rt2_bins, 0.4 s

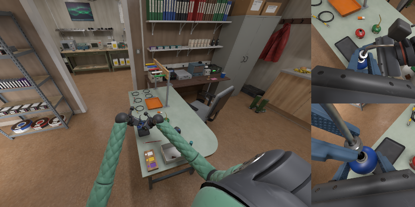R 743 -199 151, 56 49 -67, 66 -75 0, 69. L 740 -193 229, 36 -63 -69, -87 -50 0, 23. Camera 140 -43 858, 72 -35 -60, -44 -90 0

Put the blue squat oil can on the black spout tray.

0 128 128 128 128 128 128 118 128 128 106 129 128 128 225
